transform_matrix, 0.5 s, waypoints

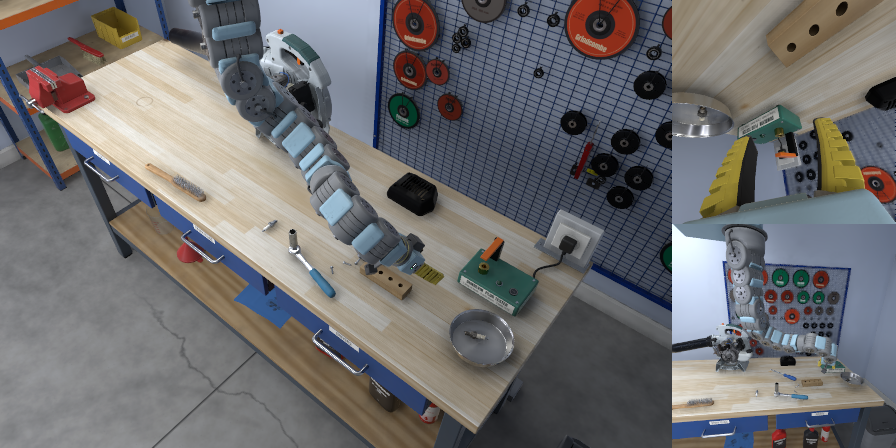R 603 28 127, 36 57 -74, -85 53 0, 71. Base. Camera 853 -782 1150, -36 58 -73, 85 53 -1
matrix: -0.393 -0.848 0.355 0.603 -0.625 0.530 0.573 0.028 -0.674 0.003 -0.738 0.127; gripper: 0.071
base: 0.000 0.000 0.000

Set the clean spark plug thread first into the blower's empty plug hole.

matrix: -0.060 -0.997 0.051 0.489 -0.707 0.079 0.703 0.073 -0.705 0.006 -0.709 0.138; gripper: 0.070
base: -0.001 0.000 -0.001
